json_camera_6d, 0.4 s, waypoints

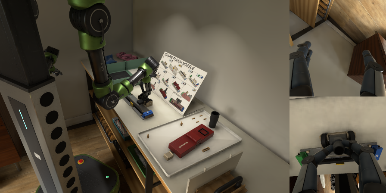R 2 -24 1301, 1 86 51, 54 43 -73, 19, tips 0 -18 144, 12 18 146, -12 19 146. L -682 -128 1441, -15 49 86, -53 69 -49, 126, tips 0 75 145, 12 -74 147, -12 -74 147. Base. Camera 1529, 2 -85 -53
{"right": {"position": [0.002, -0.024, 1.301], "rotation": [0.844, -0.277, 0.459, 0.536, 0.425, -0.729], "gripper": 0.019, "thumb": [0.000, -0.018, 0.144], "index": [0.012, 0.018, 0.146], "middle": [-0.012, 0.019, 0.146]}, "left": {"position": [-0.682, -0.128, 1.441], "rotation": [0.833, 0.530, -0.159, -0.533, 0.690, -0.490], "gripper": 0.126, "thumb": [0.000, 0.075, 0.145], "index": [0.012, -0.074, 0.147], "middle": [-0.012, -0.074, 0.147]}, "base": [0.000, 0.000, 0.000]}

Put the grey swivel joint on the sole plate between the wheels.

{"right": {"position": [0.002, -0.030, 1.297], "rotation": [0.844, -0.274, 0.461, 0.536, 0.424, -0.730], "gripper": 0.028, "thumb": [0.000, -0.023, 0.145], "index": [0.012, 0.023, 0.147], "middle": [-0.012, 0.023, 0.146]}, "left": {"position": [-0.682, -0.128, 1.442], "rotation": [0.833, 0.530, -0.159, -0.533, 0.691, -0.489], "gripper": 0.126, "thumb": [0.000, 0.075, 0.145], "index": [0.012, -0.074, 0.147], "middle": [-0.012, -0.074, 0.147]}, "base": [0.000, 0.000, 0.000]}
